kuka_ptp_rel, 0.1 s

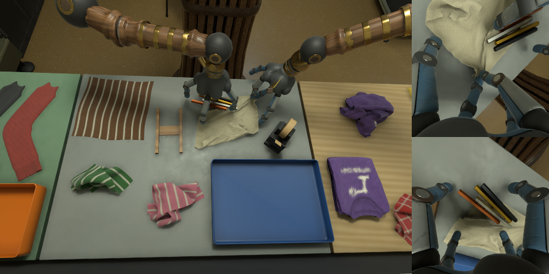R joints 50 46 -116 118 40 -93 3, 430 -56 43, 0 0 -100, 28 96 0, 165, tips 0 -92 179, 92 0 179, 0 92 179, -93 0 179. L joints 48 84 -147 124 39 -30 -164, 390 143 35, 0 -37 -93, 10 -92 37, 0, tips 0 11 182, 116 0 177, -2 -4 181, -115 0 177. Torso joints 484. Base. Camera 890 -125 800, -37 7 -93, 1 100 7

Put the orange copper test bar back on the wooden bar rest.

R: PTP_REL {A1 0.03, A2 0.33, A3 0.12, A4 0.79, A5 0.00, A6 -0.24, A7 -0.11}
R: GRIP(164.5)
L: PTP_REL {A1 0.06, A2 0.98, A3 0.41, A4 1.08, A5 0.46, A6 -0.22, A7 0.21}
SET_torso({t1 -9.1})
